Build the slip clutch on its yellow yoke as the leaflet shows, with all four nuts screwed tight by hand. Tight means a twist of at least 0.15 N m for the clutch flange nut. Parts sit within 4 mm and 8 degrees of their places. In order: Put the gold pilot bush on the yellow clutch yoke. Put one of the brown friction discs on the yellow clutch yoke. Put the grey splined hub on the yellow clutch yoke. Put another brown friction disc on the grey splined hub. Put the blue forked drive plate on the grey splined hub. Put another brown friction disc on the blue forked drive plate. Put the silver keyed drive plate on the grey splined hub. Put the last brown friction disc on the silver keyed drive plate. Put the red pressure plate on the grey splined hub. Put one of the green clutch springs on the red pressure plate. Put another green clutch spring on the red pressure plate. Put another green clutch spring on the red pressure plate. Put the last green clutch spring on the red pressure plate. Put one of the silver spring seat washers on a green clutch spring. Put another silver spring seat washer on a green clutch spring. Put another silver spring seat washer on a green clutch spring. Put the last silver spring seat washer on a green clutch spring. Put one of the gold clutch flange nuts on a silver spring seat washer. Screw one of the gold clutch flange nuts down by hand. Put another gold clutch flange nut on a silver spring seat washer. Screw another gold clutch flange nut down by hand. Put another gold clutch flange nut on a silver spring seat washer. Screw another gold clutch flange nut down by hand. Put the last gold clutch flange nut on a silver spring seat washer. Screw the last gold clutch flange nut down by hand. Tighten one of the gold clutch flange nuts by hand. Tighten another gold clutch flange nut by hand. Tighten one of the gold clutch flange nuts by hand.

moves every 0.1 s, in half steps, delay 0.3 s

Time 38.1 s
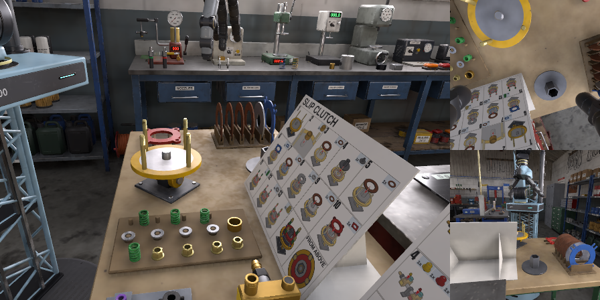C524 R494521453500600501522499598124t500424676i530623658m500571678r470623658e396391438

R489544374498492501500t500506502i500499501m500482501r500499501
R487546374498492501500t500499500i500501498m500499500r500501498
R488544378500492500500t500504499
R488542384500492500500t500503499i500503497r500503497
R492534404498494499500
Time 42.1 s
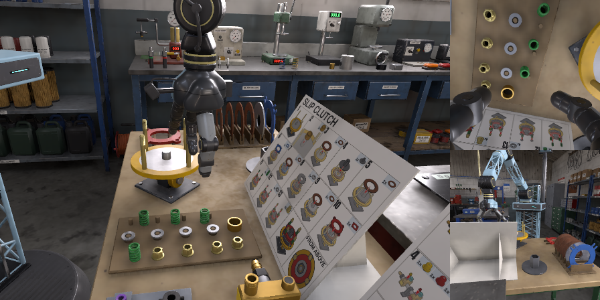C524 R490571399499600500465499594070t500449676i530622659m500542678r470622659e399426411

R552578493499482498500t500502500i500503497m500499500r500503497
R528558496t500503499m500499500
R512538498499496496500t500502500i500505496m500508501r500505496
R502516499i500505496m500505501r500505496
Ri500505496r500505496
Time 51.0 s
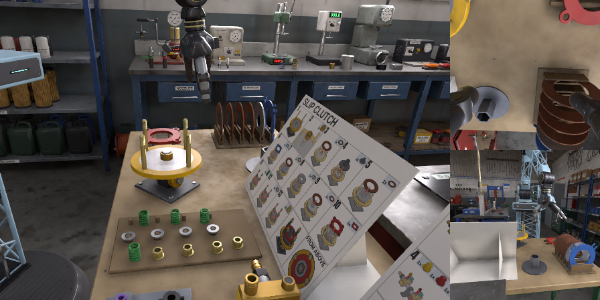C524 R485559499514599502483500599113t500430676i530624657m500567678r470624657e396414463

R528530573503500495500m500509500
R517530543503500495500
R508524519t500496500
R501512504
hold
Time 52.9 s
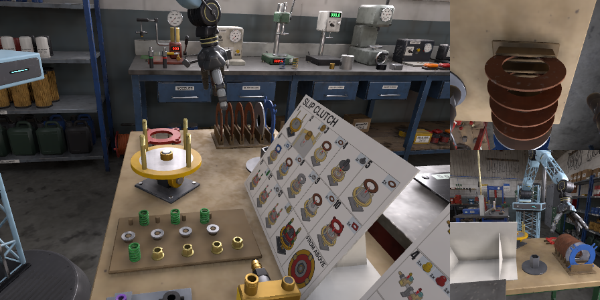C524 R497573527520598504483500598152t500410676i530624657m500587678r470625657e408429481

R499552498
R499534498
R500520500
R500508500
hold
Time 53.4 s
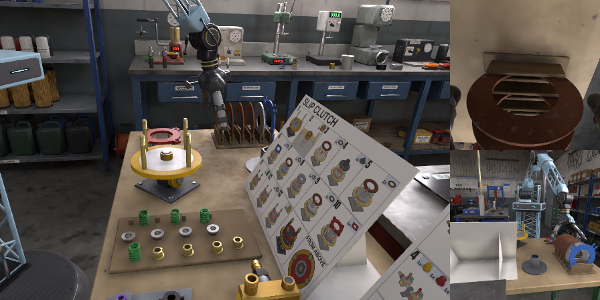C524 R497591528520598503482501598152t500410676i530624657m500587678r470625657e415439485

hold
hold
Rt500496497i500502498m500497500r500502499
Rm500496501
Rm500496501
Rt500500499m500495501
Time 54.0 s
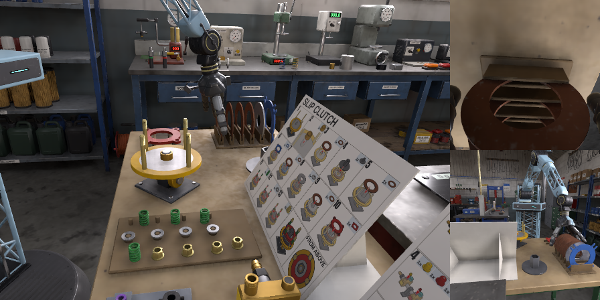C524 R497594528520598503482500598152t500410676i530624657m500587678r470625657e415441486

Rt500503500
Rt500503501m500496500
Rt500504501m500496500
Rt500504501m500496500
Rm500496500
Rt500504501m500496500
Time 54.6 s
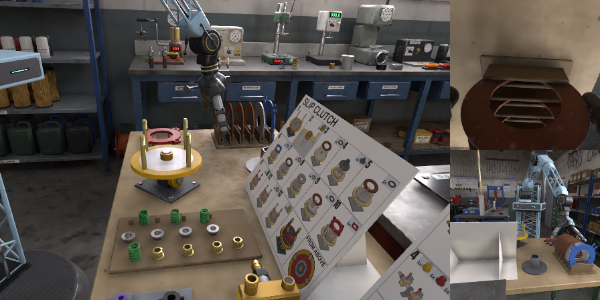C524 R497594528520598503482500598148t500409674i530626655m500580679r470626655e415441486

Rt500504501m500496500
Rt500504501m500495500
Rt500504500m500495500
Rt500503500m500495500
hold
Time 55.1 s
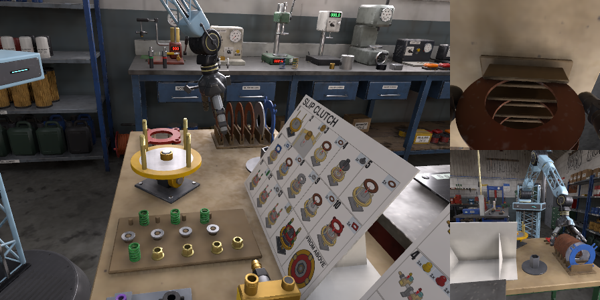C524 R497594528520598503482500598137t500414675i530626655m500575679r470626655e415441486

Rt500504500
Rt500506501
hold
R500488500m500494501
R500472500
R498446501
R498426499
R495416491496498501500
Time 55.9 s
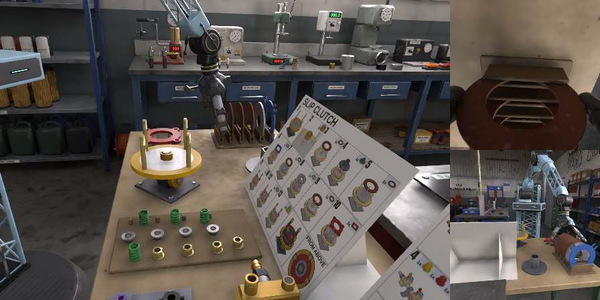C524 R497593528520598503482500598135t500417675i530626655m500575678r470626655e415440486

R492416481490492503500
R482428462476480505500e462458507
R473440437461470508500e461464522
R463452417447460510500
R459460404439454512500
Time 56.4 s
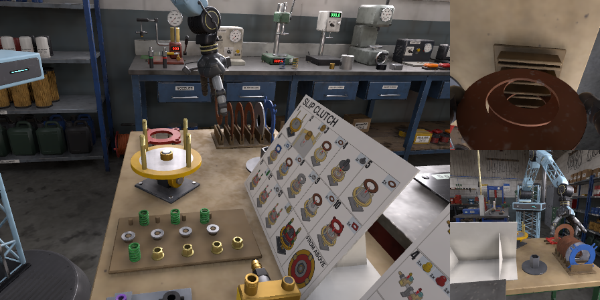C524 R496576526520598501479503598135t500417675i530626655m500575678r470626655e408430482

R454464397436452517500
R454464397435454522500
R454464397435456528500
R456466396435458532500
R456472394436462536500
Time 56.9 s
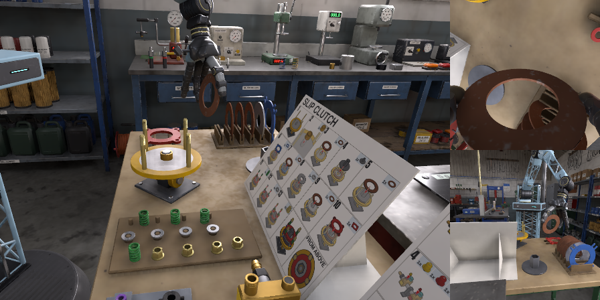C524 R487563504517592465445538574135t500417675i530626655m500575678r470626655e399422488

R453480393436466538500
R453490391435470542500
R453498391437476546500
R455506392438480550500
R456510396442482549500
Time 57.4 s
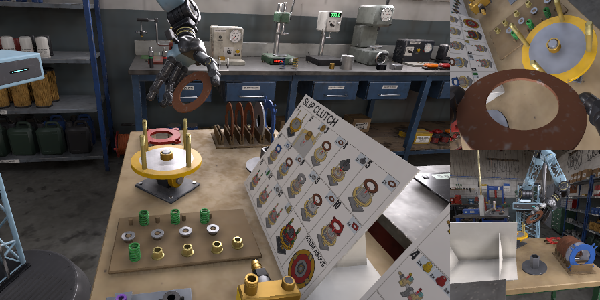C524 R475554476514567427413544523135t500417675i530626655m500575678r470626655e396421493

R463518413451486540500
R471528438464490527500
R483532465477494515500
R493528485
R497516497
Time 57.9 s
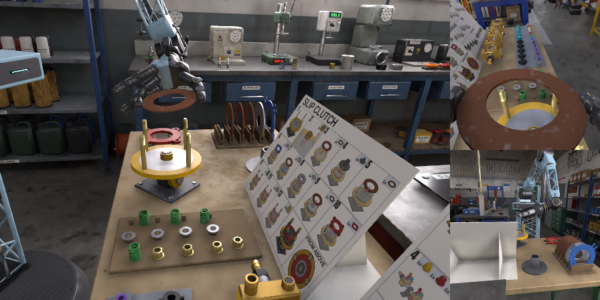C524 R464555449511529405401508491135t500417675i530626655m500575678r470626655e403432499

hold
hold
R500500500
hold
hold
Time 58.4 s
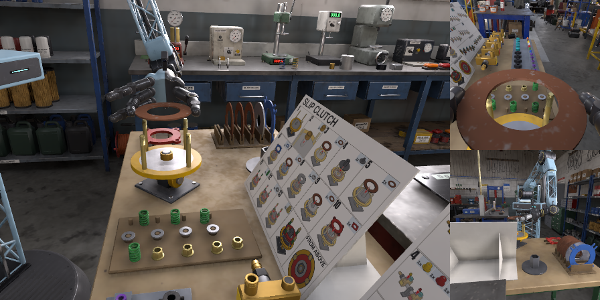C524 R461560445512520403401500488135t500417675i530626655m500575678r470626655e407439503

R500506500
R502514499
R504526499499500502500
R504534499
R502542499498502501500
R500546500
R499548498
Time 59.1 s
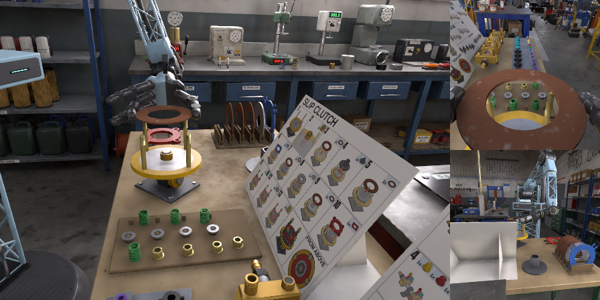C524 R462563445511520403401500488135t500417675i530626655m500575678r470626655e409442503

R499550498
R499552498
R499554498
R499552498502498501500
R499548498507498502500
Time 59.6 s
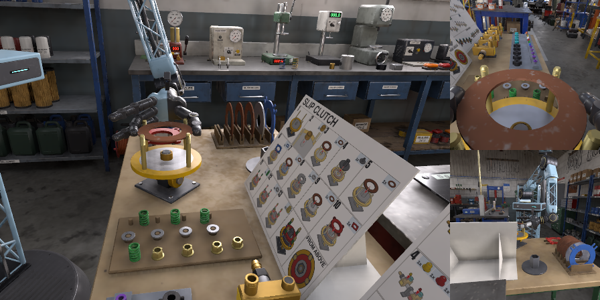C524 R462575445510519402401499489135t500417675i530626655m500575678r470626655e415453506

R499538498511500501500
R499528496513500502500
R499516496513500502500
R499508496511500501500
hold
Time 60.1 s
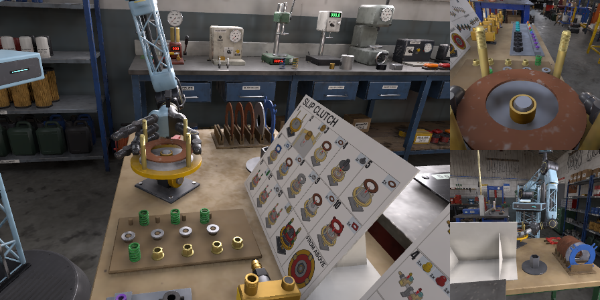C524 R462587445510523403401499489135t500417675i530626655m500575678r470626655e419462507

hold
hold
hold
hold
R500500500500500500500
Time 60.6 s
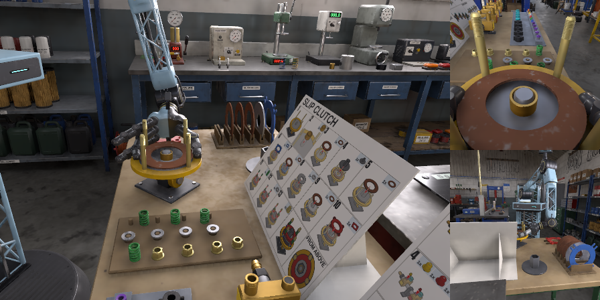C524 R462590445511529405401500489135t500417675i530626655m500575678r470626655e419460504

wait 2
R499500498
hold
Rt500504501m500494501
Rt500502501m500497501
Rt500499500m500501500
hold
Rt500499500m500501500
Rt500498500m500501500
Rt500497500m500502500
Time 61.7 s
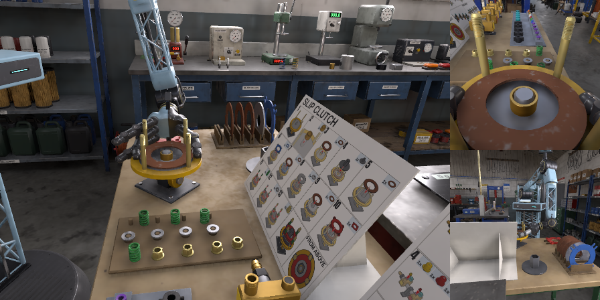C524 R462590445511528405401500489136t500417675i530626655m500576678r470626655e419460505

Rt500495500m500507500
Rt500491500i500499501m500513499r500499501
Rt500494501m500513499
R498500501m500510499
R496498507i500499501r500499501
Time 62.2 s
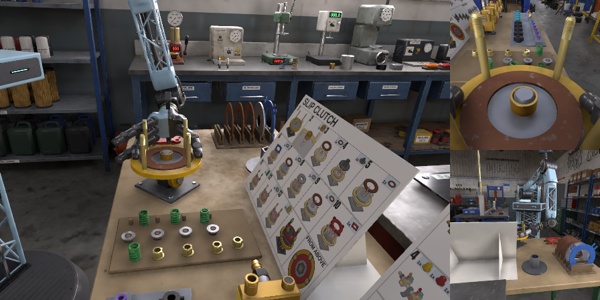C524 R462590445511528405401500489142t500414674i530626655m500579678r470626655e419460505

R494494514t500504503m500500501
R494488514t500507503i500499501m500495502
R498482507t500510504i500496503m500488505r500498502
R500468500i500495505m500489504r500496504
R499450498i500494505r500495504
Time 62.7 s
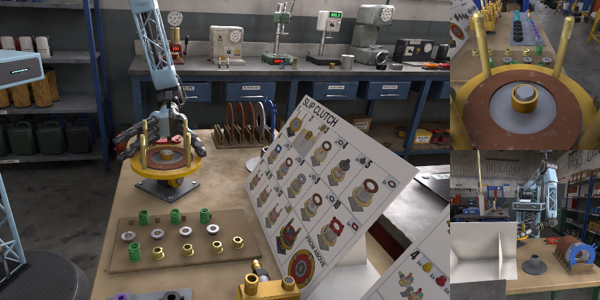C524 R462589447510529405401500490152t500406675i530625656m500594677r470625657e419460505

R498430499t500503501i500493506r500495504
R499414498i500495504r500496503
R501410496i500496503r500495504
R499416496r500494504
R500434500t500502500i500497502m500497501r500494504
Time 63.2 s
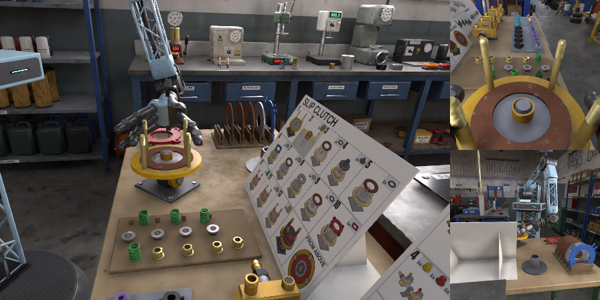C524 R462579448511529405401500489146t500414678i530619662m500584681r470620661e414451504

R500456500t500495498i500502498m500507497r500501499
R500476500t500495498i500510492m500506497r500511491
Rt500494498i500511491r500511491
Rr500508493
Rr500504497
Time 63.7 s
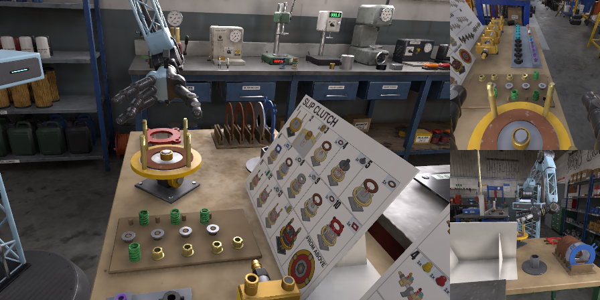C524 R462560447511529405401500489143t500416678i530614666m500582681r470613666e406436500

hold
hold
R502488499t500503500m500498500
R505478503502500499500t500506500m500495500
R519470507511504495500t500509500m500492500
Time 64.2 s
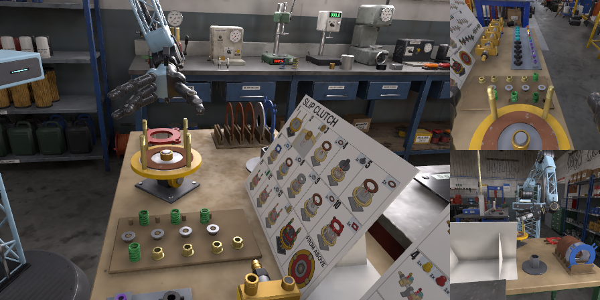C524 R462559447510529405401500489152t500410676i530625657m500588678r470625656e406435499

R540472515520508490500t500510500m500490500
R570482525532512482500t500510499m500489499
R589498534543514477500t500508499m500490499
R603508538551518474500t500506499m500490499
R610512538553520476500t500505500m500490500
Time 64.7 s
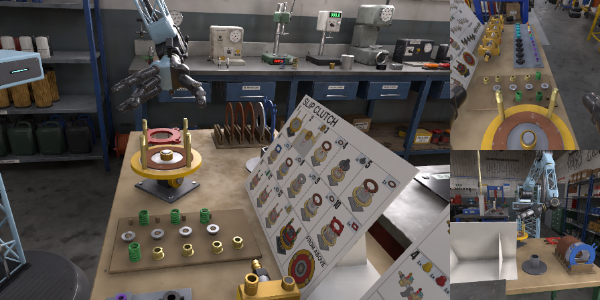C524 R466554449509535407400504492137t500418676i530625657m500579679r470625657e403430496

R612516539555522475500t500506500m500489500
R612522539556526477500t500508500m500488500
R608530539556528479500t500509500m500488500
R607540535555530481500t500509500m500488500
R602548534554532486500t500509500m500489500
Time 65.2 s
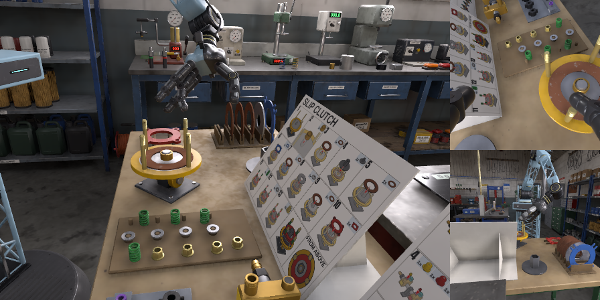C524 R492557459506569428404524515112t500428676i530625657m500563678r470625657e408430483

R600556533555534490500t500508500m500489500
R600562533554536492500t500509500m500495500
R597562529553534495500t500509500m500495500
R581562526545530497500t500509500
R560560519536524495500t500510500
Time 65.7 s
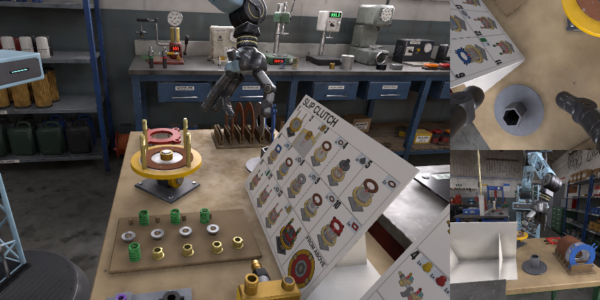C524 R519568470501594465418521553083t500440676i530625657m500546678r470625657e422444467

R536550514522514496500t500501500
R516534506511506497500t500505500i500497503m500490499r500497502
R505518503t500501500i500500501m500500501r500499500
Rt500505500
Rt500504500i500501499m500505501r500502498
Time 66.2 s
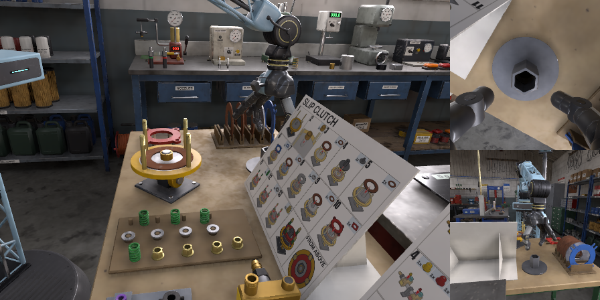C524 R537582476499600497435502576067t500451676i530625657m500542678r470625657e434467455

Rt500504500m500502500
Rr500501500
Ri500502498
R498500501
hold
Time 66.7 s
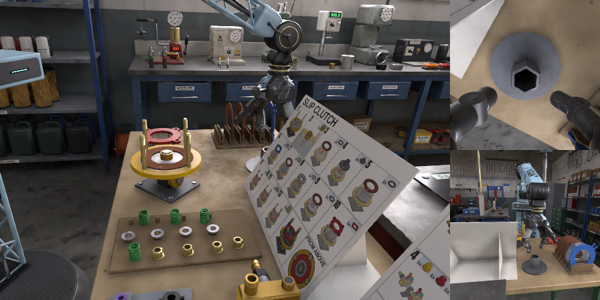C524 R538585477500600499435501576063t500455676i530623658m500541679r470624657e434469454

R501500502
hold
hold
hold
R497510497
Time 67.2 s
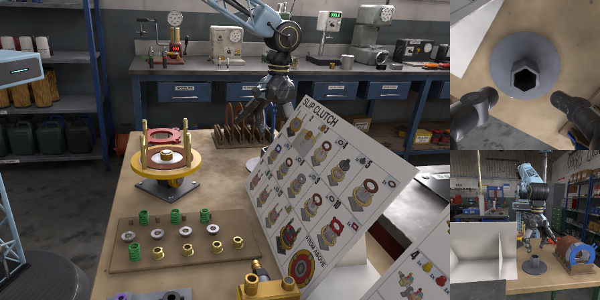C524 R538585477500600499435501576062t500456676i530623659m500541678r470625657e434469454

R497522497
R497540497502500501500
R497552497
R497558497
R500550500
R500534500
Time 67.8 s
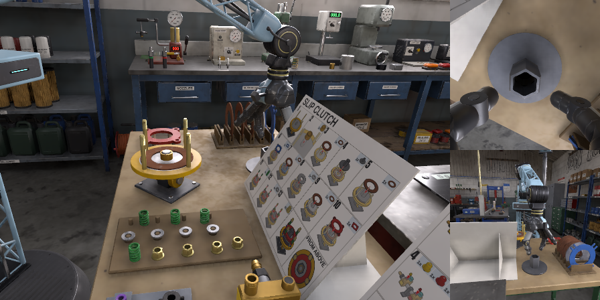C524 R538589477500600500435500576062t500456676i530623659m500541678r470625657e435471454

R500520500
R499508498
hold
R500500500
hold
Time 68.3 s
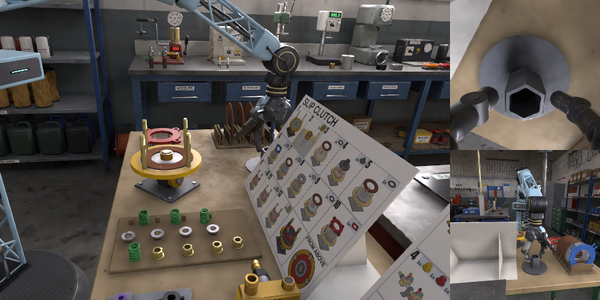C524 R537600477499600501435499576062t500456676i530623659m500541678r470625657e437478454

Rt500502500i500502498m500498500
Rt500505500m500494500
Rt500505500
Rt500505500m500494500
Rt500506500m500494500
Rt500506500m500494500
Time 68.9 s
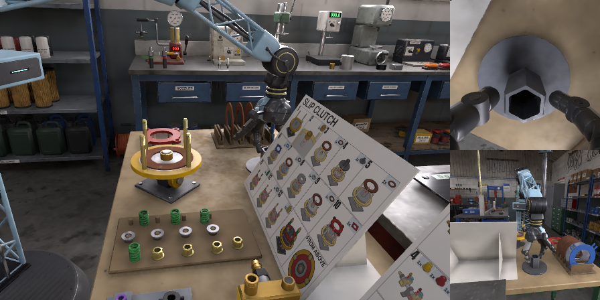C524 R537600477500600501435499576057t500458676i530622659m500538679r470625657e437478454

Rt500506500m500494500
Rt500506500m500494500
Rt500501499m500497499
Rt500509497i500501499m500485495r500498502
Rt500517495i500497502m500473490r500494505
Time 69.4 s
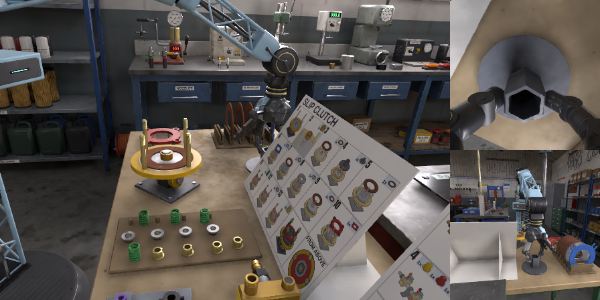C524 R537600477500600501435499576042t500465676i530622659m500531679r470625657e437478454

Rt500523493i500493505m500465486r500491507
Rt500522493i500492506r500492507
Rt500523493i500494504r500492506
Rt500522493i500498501r500492506
Ri500501500r500492505
Ri500503498r500492505
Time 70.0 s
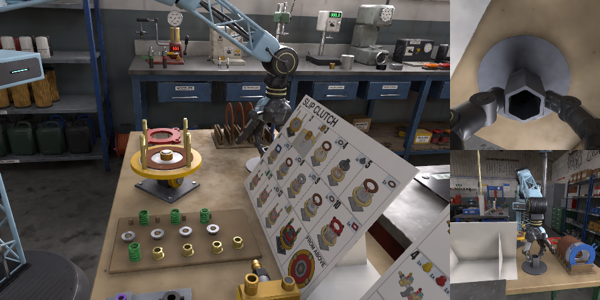C524 R537601477500600501435499576039t500467676i530610669m500530678r470616664e437478454

Ri500503498r500493504
Rr500492504
Ri500498501
R499496498r500494503
Rr500494503
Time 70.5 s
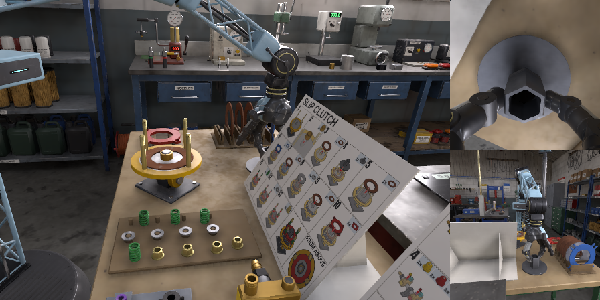C524 R537601477500600501435499576039t500467676i530608670m500530678r470605672e437478454

Ri500497502
hold
hold
R500488500
R499476498i500501499r500499500
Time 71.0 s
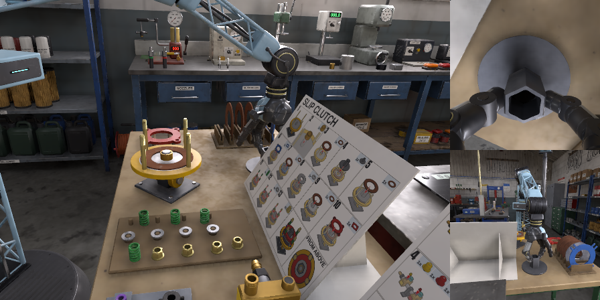C524 R537601477500600501435499576039t500467676i530605672m500530678r470596676e437478454

R494452495499502498500
R483428493
R462404484500504500500i500498501
R441400476501508502500
R425400466501510502500i500496502e446382460
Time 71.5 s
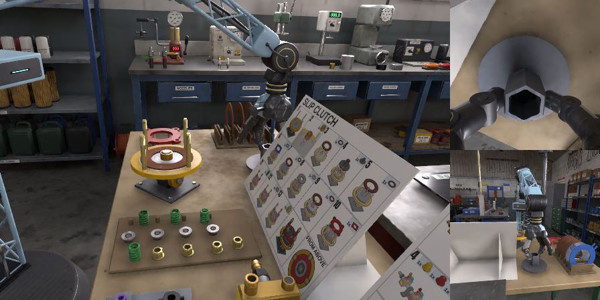C524 R537596476500600500436500576039t500467676i530604672m500530678r470594676e436475453

R416404463501510502500e439384458
R413406459501510502500
R411404460501510502500i500497501
R409404461499510502500
R409406461499510502500
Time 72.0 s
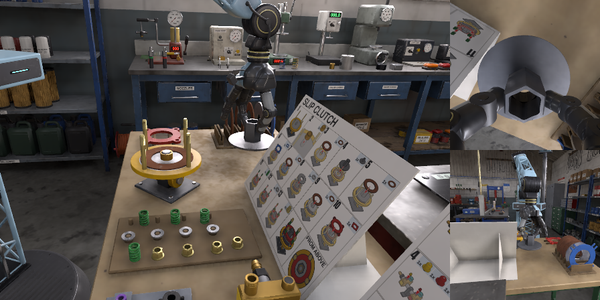C524 R520573468501600501441500581039t500467676i530600674m500530678r470594676e424448445

R404420458501510502500i500497501
R396438454501510502500
R389460450501510502500
R384476449499510504500
R389488452499510504500
